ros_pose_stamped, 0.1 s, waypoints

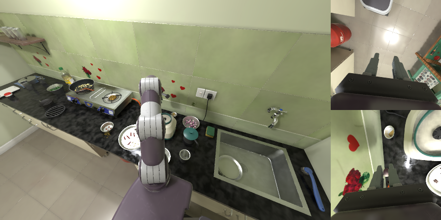R 264 -721 254, -2 -43 -90, -12 90 -43, 19. L 389 220 205, 7 1 -100, -11 99 0, 39. Base. Head -69 46. Camera -29 -77 867, 25 -65 -72, -93 -36 0
right_pose: {position: {x: 0.2644, y: -0.7211, z: 0.2539}, orientation: {x: 0.054, y: -0.974, z: 0.219, w: 0.022}}
right_gripper: {position: 0.0186}
left_pose: {position: {x: 0.3893, y: 0.2200, z: 0.2048}, orientation: {x: -0.053, y: 0.998, z: 0.002, w: 0.036}}
left_gripper: {position: 0.0392}
base: {forward: 0.0000, left: 0.0000, turn_left: 0.000}
head: {pan: -1.199, tilt: 0.798}

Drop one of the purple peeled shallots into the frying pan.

right_pose: {position: {x: 0.3937, y: -0.7086, z: 0.2613}, orientation: {x: 0.098, y: -0.966, z: 0.225, w: -0.078}}
right_gripper: {position: 0.0163}
left_pose: {position: {x: 0.3893, y: 0.2200, z: 0.2047}, orientation: {x: -0.052, y: 0.998, z: 0.002, w: 0.040}}
base: {forward: -0.0003, left: -0.0003, turn_left: 0.000}
head: {pan: -1.196, tilt: 0.798}
